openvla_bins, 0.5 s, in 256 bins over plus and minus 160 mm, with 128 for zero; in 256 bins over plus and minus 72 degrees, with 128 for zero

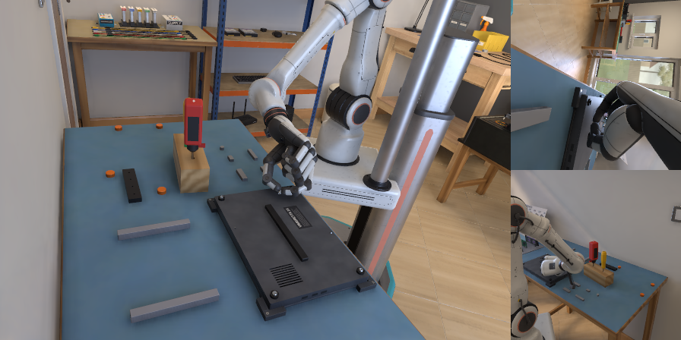R 61 57 882, -38 85 -37, 92 30 -25, 0, tips 24 52 155, 27 75 157, 9 64 89, -14 62 80, -32 59 72. Base. Camera 1345, 13 -84 -52

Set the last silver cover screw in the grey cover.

128 135 132 128 128 128 0 128 128 128 128 128 128 128 128 128 128 128 128 128 128 128 128 128 128
